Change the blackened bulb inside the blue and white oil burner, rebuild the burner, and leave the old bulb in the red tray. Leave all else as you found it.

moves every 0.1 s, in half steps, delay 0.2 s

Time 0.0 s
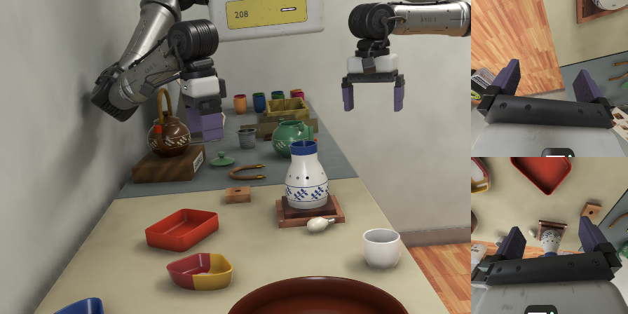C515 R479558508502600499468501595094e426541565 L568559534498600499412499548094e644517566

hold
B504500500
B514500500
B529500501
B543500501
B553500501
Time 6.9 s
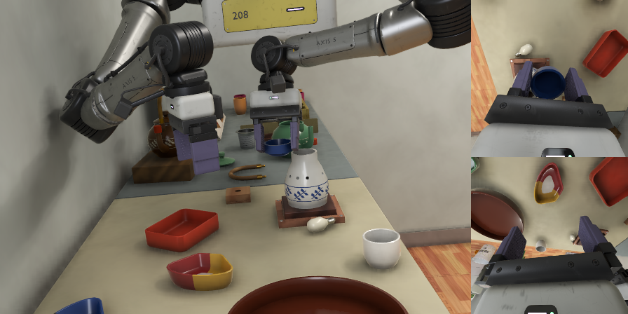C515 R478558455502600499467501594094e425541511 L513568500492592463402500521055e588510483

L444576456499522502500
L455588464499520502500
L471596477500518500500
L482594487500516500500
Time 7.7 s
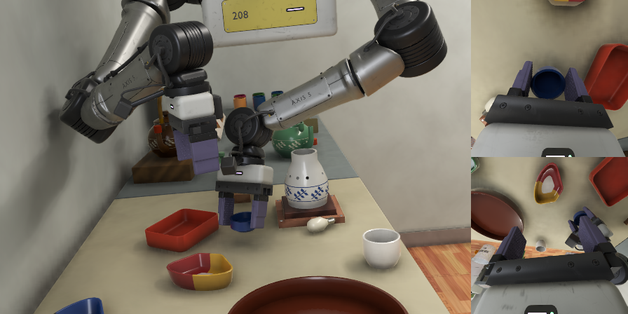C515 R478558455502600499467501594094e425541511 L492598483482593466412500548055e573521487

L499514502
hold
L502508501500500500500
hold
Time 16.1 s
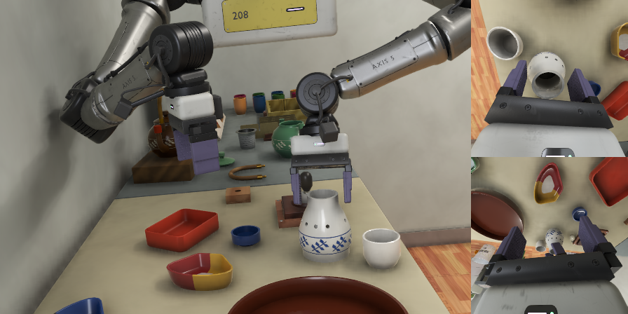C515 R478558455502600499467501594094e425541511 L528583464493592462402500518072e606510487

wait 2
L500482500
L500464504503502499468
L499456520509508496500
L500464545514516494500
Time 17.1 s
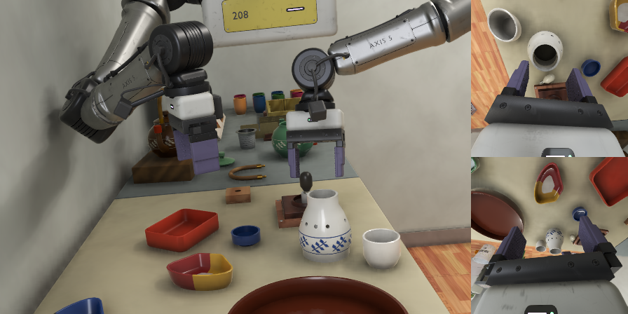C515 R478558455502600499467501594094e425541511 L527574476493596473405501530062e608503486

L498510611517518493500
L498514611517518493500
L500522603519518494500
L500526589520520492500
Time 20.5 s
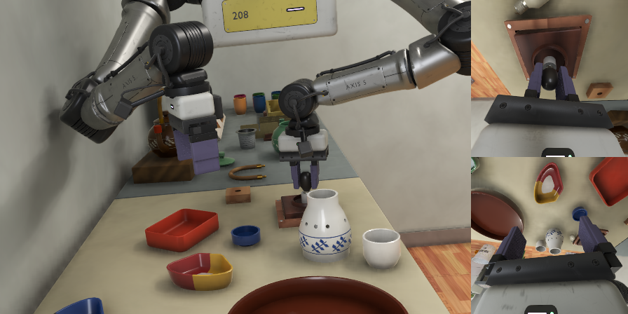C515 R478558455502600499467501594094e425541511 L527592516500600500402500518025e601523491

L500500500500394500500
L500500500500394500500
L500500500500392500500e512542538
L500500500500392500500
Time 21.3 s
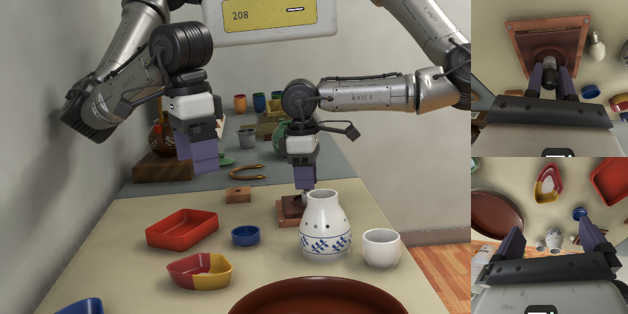C515 R478558455502600499467501594094e425541511 L527592516500600500482500402025e608543508

L500500500500394500500
L500500500500394500500
L499500502500394500500e492538552
L499500502500392500500
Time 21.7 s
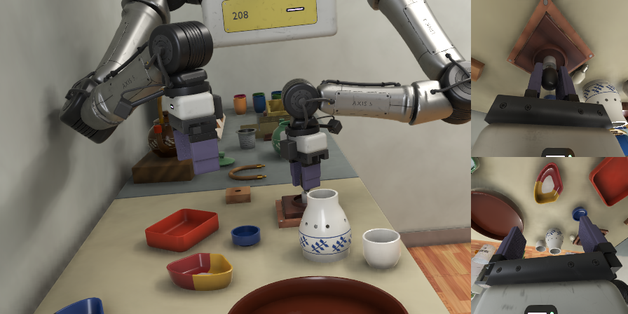C515 R478558455502600499467501594094e425541511 L527592516500600500557500418025e608552519

L499500502500392500500
L499500502500394500500
L499500502500394500500
L499500502500392500500e473532563
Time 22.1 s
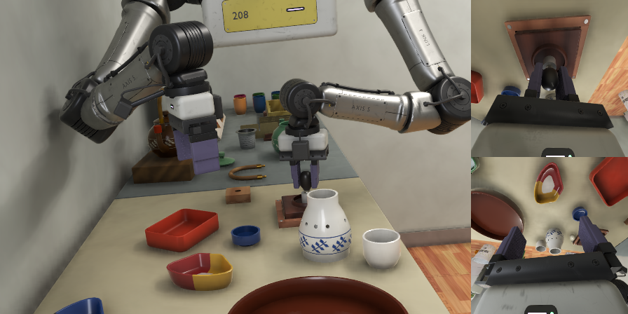C515 R478558455502600499467501594094e425541511 L527592516500600500596500473025e606561531

L497500501500392500500
L498500499500394500500
L498500499500394500500
L497500501500394500500e451524570
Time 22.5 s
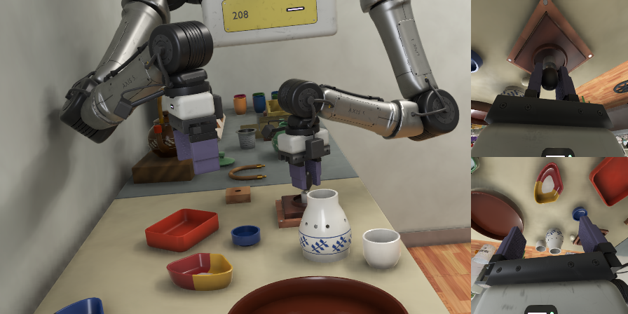C515 R478558455502600499467501594094e425541511 L527592516500600500582500557025e600568545

L499500502500394500500e458516557
L500500500500396500500e476508530
L500500500500414500500e492502507
L500500500500440500500e499500497
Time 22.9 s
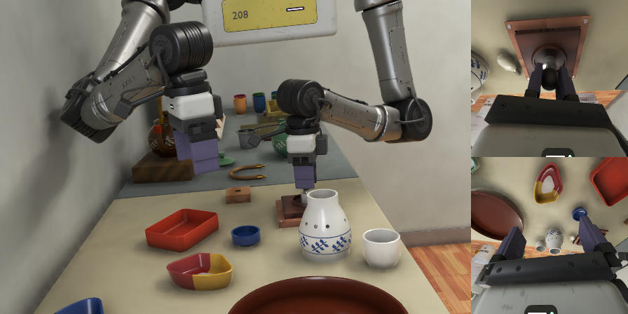C515 R478558455502600499467501594094e425541511 L527592516500600500527500596025e591573559

L498500499500468500500
hold
L500500500500498500500
L500500500
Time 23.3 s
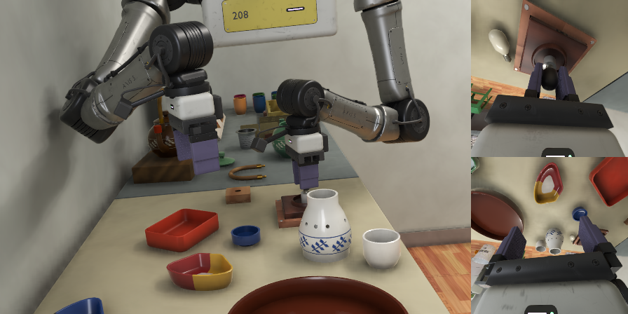C515 R478558455502600499467501594094e425541511 L527592516500600500480500598025e590573560

L500500500500500500510
hold
hold
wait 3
L500500500500504500500
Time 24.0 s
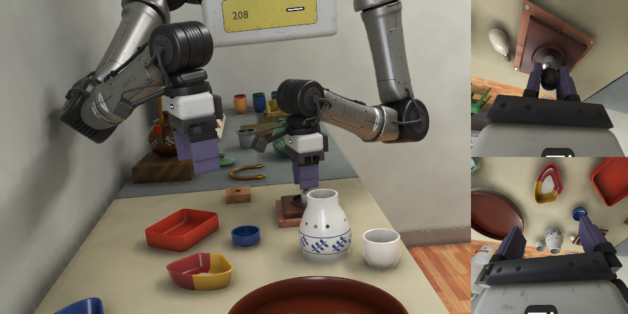C515 R478558455502600499467501594094e425541511 L527592516500600500480500598033e590573561

L500500500500522500500
L500500500500544500500e524490465
L500500500500572500500
L501498498500592500500
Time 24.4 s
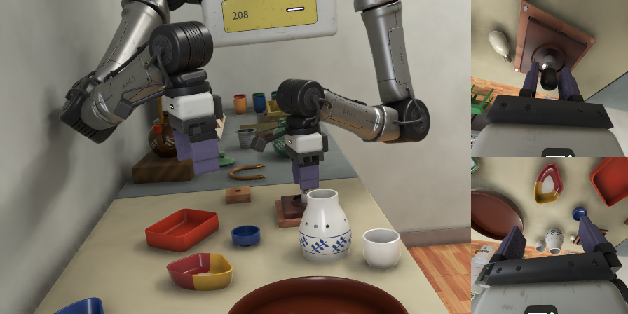C515 R478558455502600499467501594094e425541511 L527592516500600500482500598035e591573560

L500500500500602500500e542472429
L500500500500606500500
L501500498500606500500
L500500500502604501500
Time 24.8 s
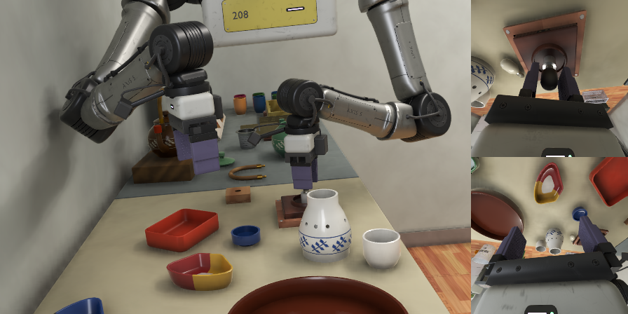C515 R478558455502600499467501594094e425541511 L527592516500600500546500589035e599569547

L499500502502604501500e525464432
L500500500500604500500
L501498498500604500500
L500500500502606501500
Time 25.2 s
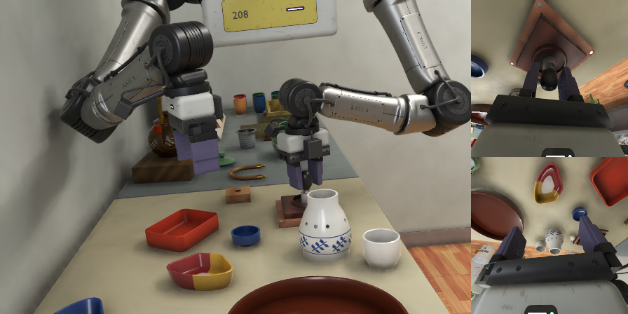C515 R478558455502600499467501594094e425541511 L527592517500600500595500531035e605562533

L500500500502606501500
L500500500500604500500e506456443
L500498500500604500500
L500500500500604500500
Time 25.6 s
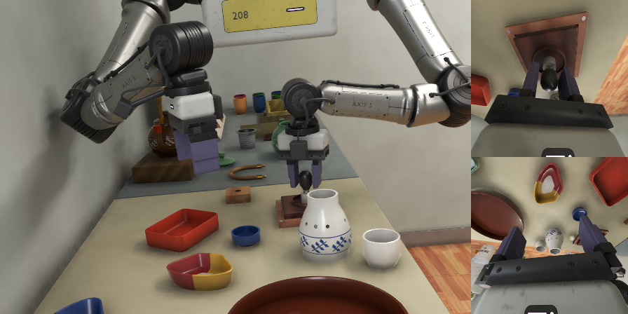C515 R478558455502600499467501594094e425541511 L527592516500600500593500464035e608554521

L500500500500604500500
L500500500500606500500
L498498499500606500500
L498500499500604500500
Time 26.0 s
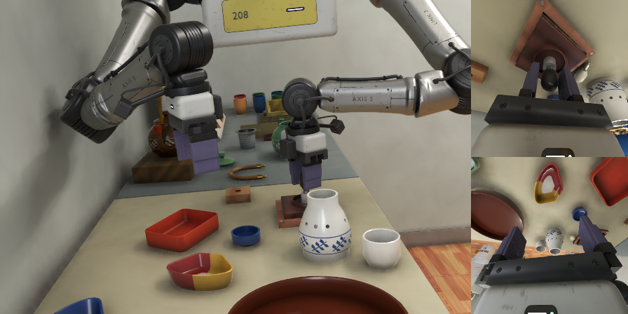C515 R478558455502600499467501594094e425541511 L527592516500600500543500410035e609544510

L500500500500604500500e487450455
L500500500501606498500
L500498500500606500500
L500500500502604501500
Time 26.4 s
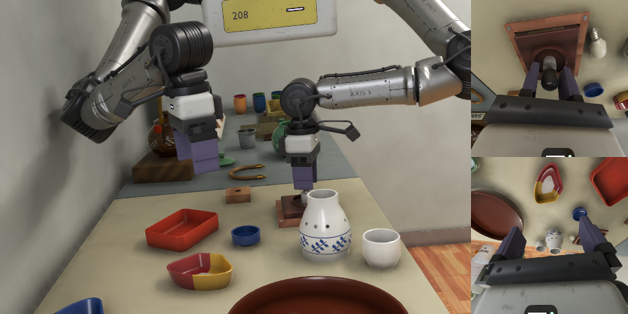C515 R478558455502600499467501594094e425541511 L527592516500600500467500405035e606535501

L500500500502604501500
L500500500500604500500
L500498500500604500500
L500498500500606500500
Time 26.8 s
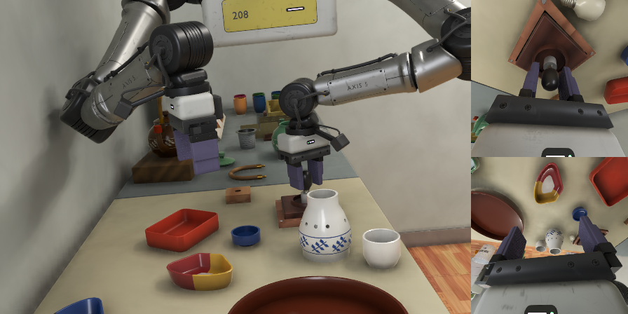C515 R478558455502600499467501594094e425541511 L527592516500600500407500464035e602525492

L500500500500606500500
L500500500500602500500
L500500500500584500500
L500500500500560500500
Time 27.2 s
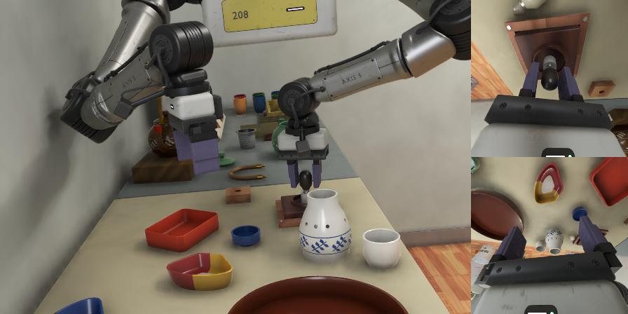C515 R478558455502600499467501594094e425541511 L527592516500600500408500539035e596514486

L500500500500532500500
hold
hold
L500500500500500500487
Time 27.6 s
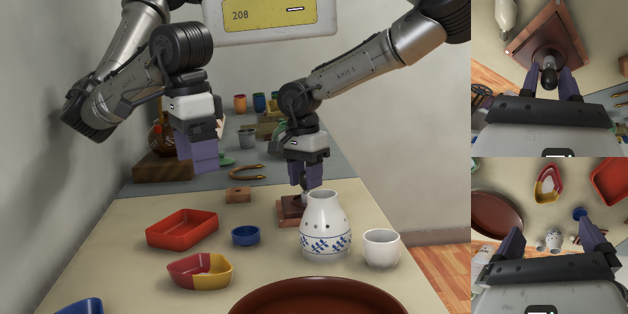C515 R478558455502600499467501594094e425541511 L527592516500600500435500576035e591508483

hold
hold
hold
L500500500500496500500
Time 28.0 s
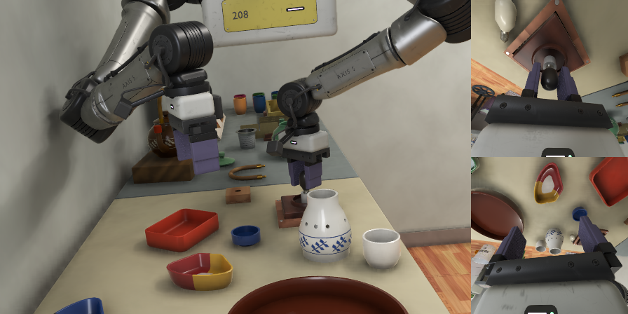C515 R478558455502600499467501594094e425541511 L527592516500600500436500577027e591507483

L500500500500478500500
L500500500500454500500
L500500500500428500500
L500500500500408500500
